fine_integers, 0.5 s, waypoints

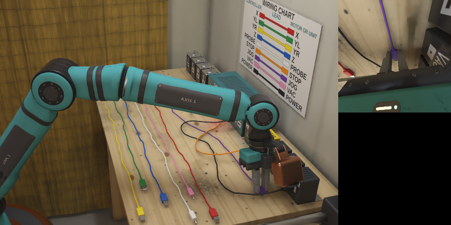R 926 -289 856, 4 -19 -98, 98 19 0, 16. Camera 518 -1138 1587, 15 87 -48, 99 -17 0
92557,-28933,85563,18998,22998,-1915,1569

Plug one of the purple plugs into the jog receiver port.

92401,-27800,90137,15062,25592,-1525,0
